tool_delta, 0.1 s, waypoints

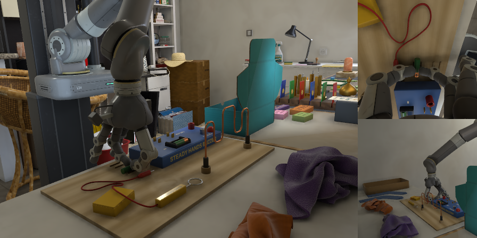R -123 279 665, -4 100 3, -75 -5 66, 6, tips 0 -17 158, 30 107 171, 0 13 160, -30 106 171. Base. Camera 1098, -1 25 97, 100 3 0

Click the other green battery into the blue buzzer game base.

R500500496500500500494t500505496i500494504m500489494r500495503 B500500500
